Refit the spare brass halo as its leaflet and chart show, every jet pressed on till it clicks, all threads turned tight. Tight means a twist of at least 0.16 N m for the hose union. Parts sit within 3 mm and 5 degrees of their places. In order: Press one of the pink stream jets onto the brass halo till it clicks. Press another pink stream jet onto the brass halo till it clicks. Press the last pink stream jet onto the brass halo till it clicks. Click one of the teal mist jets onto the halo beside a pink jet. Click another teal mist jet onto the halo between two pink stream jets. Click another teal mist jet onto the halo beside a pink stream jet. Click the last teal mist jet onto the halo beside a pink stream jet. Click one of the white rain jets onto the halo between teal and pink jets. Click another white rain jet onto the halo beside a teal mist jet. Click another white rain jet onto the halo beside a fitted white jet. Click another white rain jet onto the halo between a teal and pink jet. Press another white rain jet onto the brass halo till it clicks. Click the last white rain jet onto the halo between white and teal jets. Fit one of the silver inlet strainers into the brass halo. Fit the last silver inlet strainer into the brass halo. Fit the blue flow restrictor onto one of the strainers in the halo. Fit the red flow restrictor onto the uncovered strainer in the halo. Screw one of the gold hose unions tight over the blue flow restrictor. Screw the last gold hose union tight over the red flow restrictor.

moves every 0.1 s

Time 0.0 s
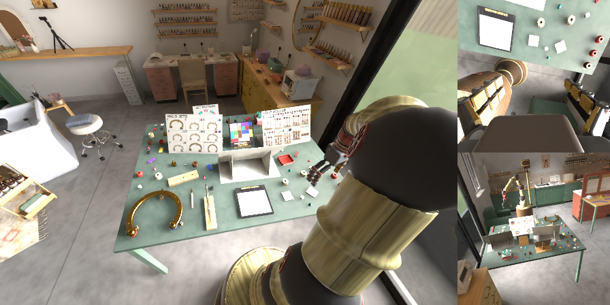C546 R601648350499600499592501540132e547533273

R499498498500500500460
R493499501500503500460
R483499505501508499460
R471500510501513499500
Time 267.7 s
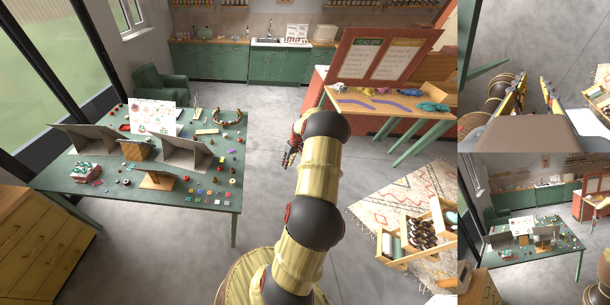C546 R588698410500600500593500538032e560568328

B532564461
B533566460
B534567459
B534568458
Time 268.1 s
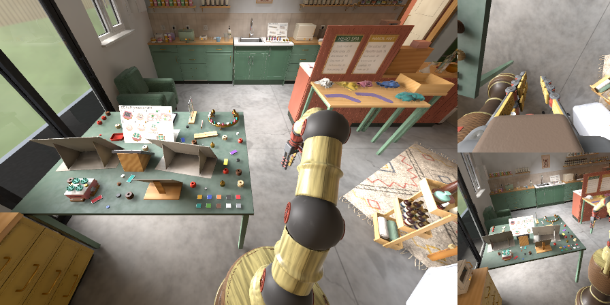C546 R588698410500600500593500538032e560568328

B534569458
B534569458
B534568459
B534567459
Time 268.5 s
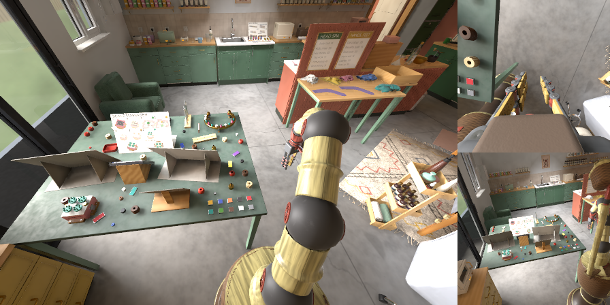C546 R589697410500600500593500538032e561568328

B533566460
B532564461
B530561463
B529559464
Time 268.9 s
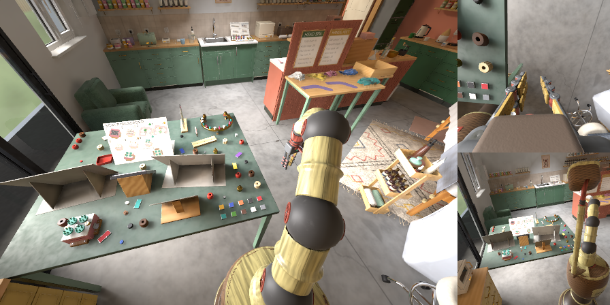C546 R589698410500600500593500538032e564568328

B528556466
B526553468
B524549470
B522546472
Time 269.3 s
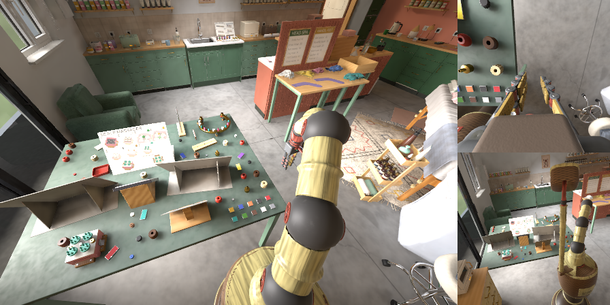C546 R589698410500600500593500538032e561568328

B520542475
B518537478
B515532481
B513527484
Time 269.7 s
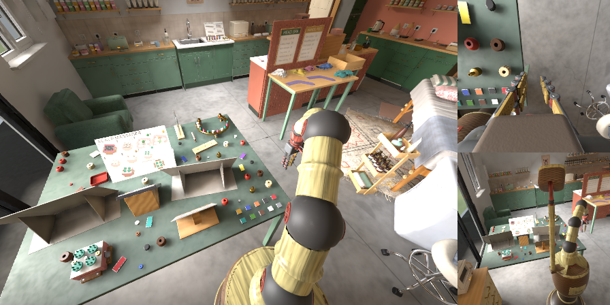C546 R589698410500600500593500538032e563568328

B510522487
B508516490
B505511493
B503506496
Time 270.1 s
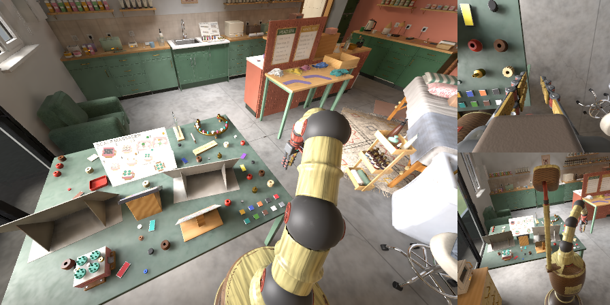C546 R589698410500600500593500538032e562568328

hold
hold
hold
hold
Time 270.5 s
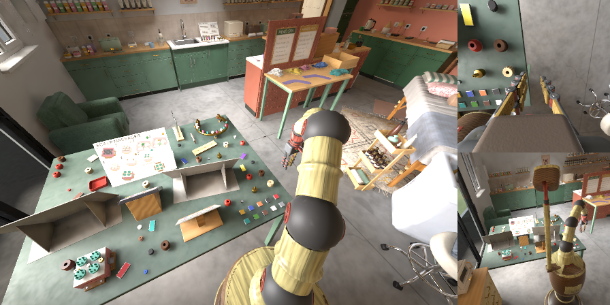C546 R589698410500600500593500538032e560568327

R498496498
R498484498
R496470497
R487458494500499500500
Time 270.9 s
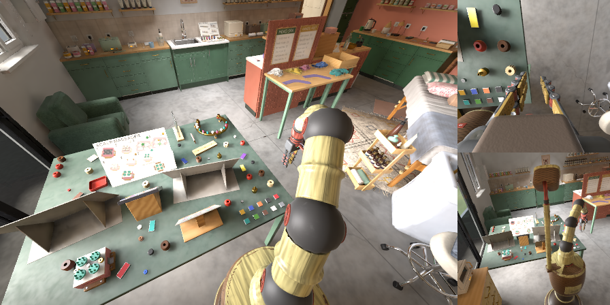C546 R587690409500600500593500538032e559565325

R475457488500497500500
R461467484500496500500
R451481481500496500500
R447493479499495501500
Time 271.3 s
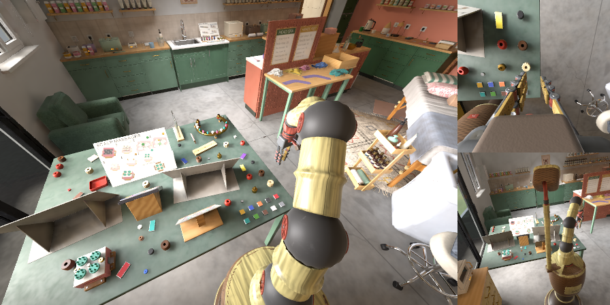C546 R573679404501600501591499542032e551555316

R447498479499495501500
R447500479499495501500
R446499478500495500500
R446498477500495501500
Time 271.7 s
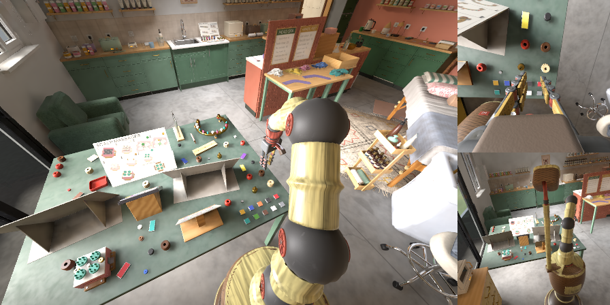C546 R548679394501600500587499550032e541550309

R446498478500494501500
R446498479499494501500
R446499479499495501500
R446499479500495501500
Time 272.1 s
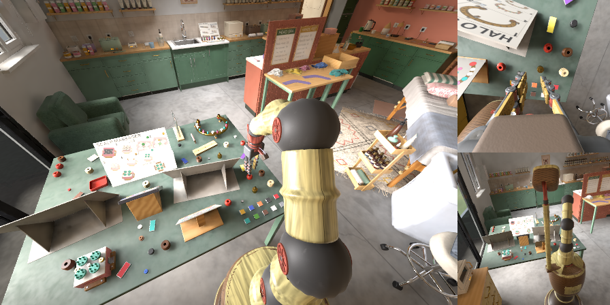C546 R526679386501600500583499556032e533547303

R446499478500495501500
R447499478500495501500
R447499479500495501500
R447499479499495501500
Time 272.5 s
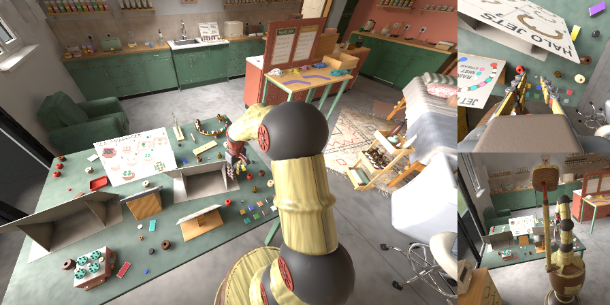C546 R507679379501600501579499561032e526545298

R446498479499495501500
R446498480500495501500
R447498479500495502500
R447499479500495502500
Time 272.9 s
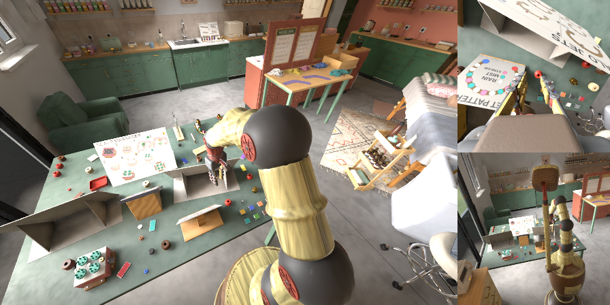C546 R484679370501600500574499567032e518545294

R447499480499494501500
R447499480499494501500
R447499480500495501500
R448498480500495501500
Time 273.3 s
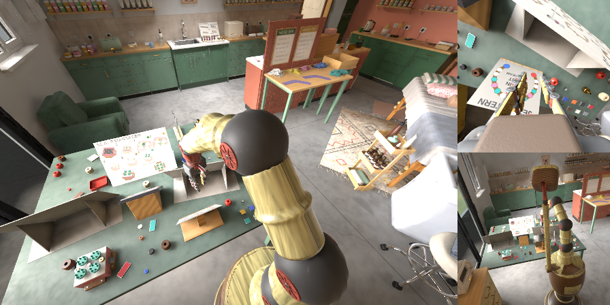C546 R459679361502600501568498573032e510546293

R448498480500495502500
R447498479499495502500
R447499479499495501500
R447499480500495501500
